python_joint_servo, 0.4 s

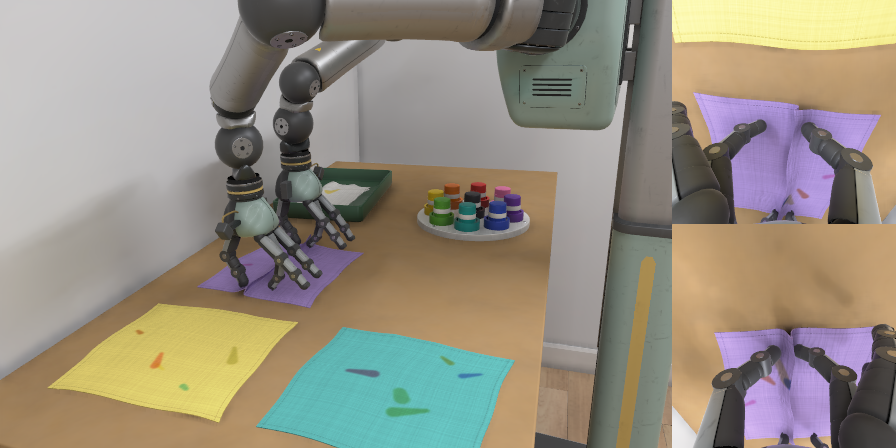R joints 92 -19 -119 61 -65 16 -10, 505 142 23, -1 -1 -100, -100 -5 1, 13, tips 0 -13 144, 23 96 134, 0 18 146, -23 97 134. L joints 99 54 -124 102 -65 2 -41, 480 343 23, -6 0 -100, 100 5 -6, 40, tips 0 29 145, 23 -102 129, 0 -28 146, -23 -103 129. Torso joints 750. Base. Camera -67 1122 443, 42 -84 -33, -90 -44 -4
right.servo_j([1.608, -0.325, -2.074, 1.073, -1.132, 0.278, -0.174])
right.gripper.move(0.013)
right.move_thumb(0.000, -0.013, 0.144)
right.move_index(0.023, 0.096, 0.134)
right.move_middle(0.000, 0.018, 0.146)
right.move_ring(-0.023, 0.097, 0.134)
left.servo_j([1.725, 0.934, -2.156, 1.779, -1.139, 0.035, -0.708])
left.gripper.move(0.040)
left.move_thumb(0.000, 0.029, 0.145)
left.move_index(0.023, -0.102, 0.129)
left.move_middle(0.000, -0.028, 0.146)
left.move_ring(-0.023, -0.103, 0.129)
torso.move(0.750)
base.move(0.000, 0.000, 0.000)

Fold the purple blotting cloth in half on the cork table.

right.servo_j([1.606, -0.317, -2.061, 1.095, -1.138, 0.280, -0.163])
right.gripper.move(0.021)
right.move_thumb(0.000, -0.021, 0.145)
right.move_index(0.023, 0.102, 0.130)
right.move_middle(0.000, 0.017, 0.146)
right.move_ring(-0.023, 0.103, 0.129)
left.gripper.move(0.041)
left.move_thumb(0.000, 0.030, 0.145)
left.move_index(0.023, -0.103, 0.129)
left.move_middle(0.000, -0.029, 0.146)
left.move_ring(-0.023, -0.102, 0.129)
